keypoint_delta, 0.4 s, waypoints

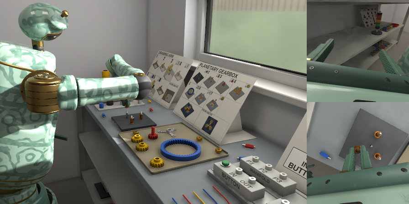R -124 424 1304, 16 94 31, 89 0 -46, 13. L -479 669 1342, 95 7 -32, -32 25 -91, 110. Base. Camera 1276, 0 30 95, 100 -1 0

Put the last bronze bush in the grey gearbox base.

R500509501510501494487501506 L500500500 B500500500
